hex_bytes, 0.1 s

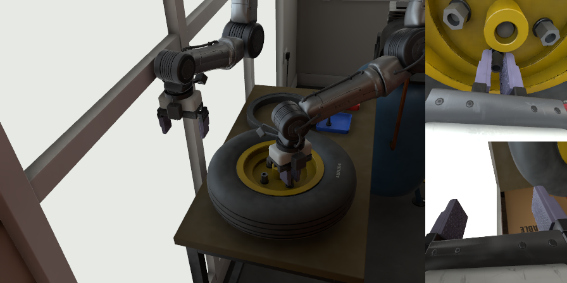R -128 585 870, 0 100 0, 94 0 -33, 94. L 131 720 811, 0 100 0, 90 0 43, 16. Camera 837, -6 59 81, 100 10 0

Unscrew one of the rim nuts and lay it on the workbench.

8008008008008008000008008007F9800802525FFF
